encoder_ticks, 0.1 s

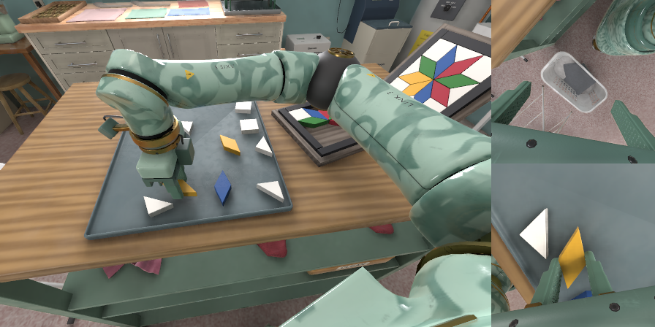R joints 98 19 -83 104 -132 119 -19, 444 -35 969, 1 -1 -100, 89 -45 1, 32. L joints 155 81 -115 139 164 -128 -149, 300 317 1081, 1 0 -100, -97 -26 -1, 110. Torso joints 277. Base. Head -28 48. Camera 161 -37 1311, 59 -32 -74, -47 -88 0
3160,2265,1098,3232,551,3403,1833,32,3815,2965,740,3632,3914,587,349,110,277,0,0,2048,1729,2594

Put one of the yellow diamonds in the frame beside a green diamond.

3188,2289,1115,3244,569,3432,1852,0,3814,2963,740,3632,3913,589,349,110,278,0,0,2048,1728,2594
